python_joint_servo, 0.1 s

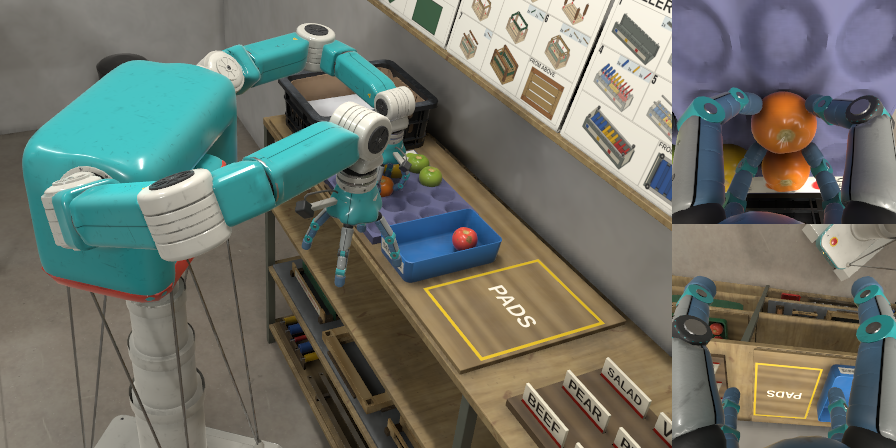R joints 111 57 -84 96 -64 92 151, 450 -178 284, 0 0 -100, 0 100 0, 126, tips 0 -73 123, 72 0 123, 0 72 123, -72 0 123. L joints 49 79 -52 111 -96 90 -56, 397 410 57, -6 8 -99, -13 -99 -7, 51, tips 0 32 122, 32 0 122, 0 -32 123, -32 0 122. Torso joints 454. Base. Camera 640 -1132 1011, -18 80 -57, 97 25 4
right.servo_j([1.936, 0.997, -1.463, 1.669, -1.112, 1.605, 2.635])
right.gripper.move(0.126)
right.move_thumb(0.000, -0.073, 0.123)
right.move_index(0.072, 0.000, 0.123)
right.move_middle(0.000, 0.072, 0.123)
right.move_ring(-0.072, 0.000, 0.123)
left.servo_j([0.855, 1.386, -0.914, 1.934, -1.670, 1.563, -0.972])
left.gripper.move(0.051)
left.move_thumb(0.000, 0.032, 0.122)
left.move_index(0.032, 0.000, 0.122)
left.move_middle(0.000, -0.032, 0.123)
left.move_ring(-0.032, 0.000, 0.122)
torso.move(0.454)
base.move(0.000, 0.000, 0.000)

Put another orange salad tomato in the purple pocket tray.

left.servo_j([0.895, 1.418, -0.885, 1.949, -1.619, 1.611, -0.974])
left.gripper.move(0.075)
left.move_thumb(0.000, 0.045, 0.123)
left.move_index(0.046, 0.000, 0.123)
left.move_middle(0.000, -0.046, 0.123)
left.move_ring(-0.046, 0.000, 0.122)
